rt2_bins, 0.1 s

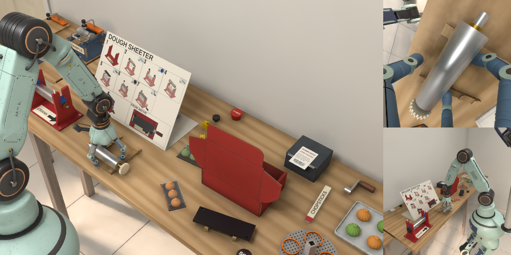R 248 -252 883, 1 0 -100, 68 -73 1, 82, tips 0 -49 147, 42 25 147, -42 24 147. Base. Camera -907 -422 2076, 72 -8 -69, -11 -99 0

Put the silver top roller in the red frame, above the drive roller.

0 128 128 128 128 128 128 148 128 128 128 130 129 129 126 129 129 128 128 128
